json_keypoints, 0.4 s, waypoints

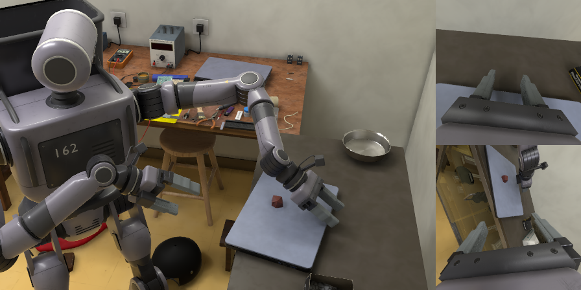R 447 131 149, 36 78 -51, 48 32 82, 94. L 608 491 46, 70 45 -55, 55 -84 0, 55. Camera 1239 -304 943, -68 46 -58, 55 83 1
{"right": {"points": [404.0, 37.2, 210.1, 419.5, 113.1, 102.2, 474.0, 149.2, 195.6]}, "left": {"points": [523.5, 436.8, 111.6, 628.4, 459.9, 46.1, 587.3, 522.9, 45.8]}}

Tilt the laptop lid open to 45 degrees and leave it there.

{"right": {"points": [404.5, 37.0, 210.0, 419.9, 113.0, 102.0, 474.4, 149.0, 195.4]}, "left": {"points": [581.3, 390.7, 139.0, 663.1, 418.8, 55.3, 654.6, 437.0, 55.4]}}
